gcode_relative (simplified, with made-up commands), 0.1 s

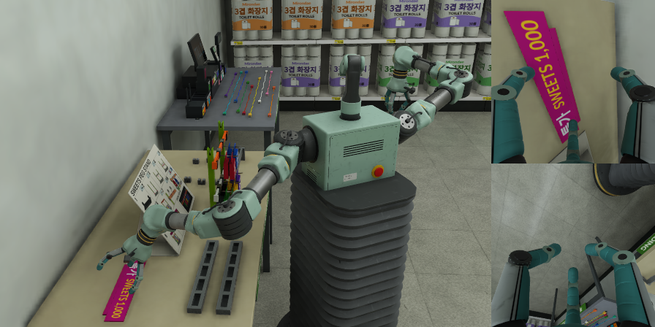R 423 -478 315, 4 5 -100, 43 90 6, 44, tips 0 -30 147, 26 15 147, -26 15 146. L 43 802 73, 14 58 -80, 4 81 59, 128, tips 0 71 147, 62 -36 147, -63 -36 147. Base. Camera -1264 816 1052, 85 -29 -44, -34 -94 -3

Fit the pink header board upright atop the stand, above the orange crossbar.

T1 G91 G1 X0.0 Y0.0 Z0.0 A0.0 B0.0 C0.0 S44.2
T2 G91 G1 X-4.3 Y5.3 Z0.8 A-1.5 B-0.3 C3.6 S112.8
T2 M100 (thumb) 0.0 -2.1 0.0
T2 M100 (index) -3.5 1.8 0.1
T2 M100 (middle) 3.5 1.8 0.1
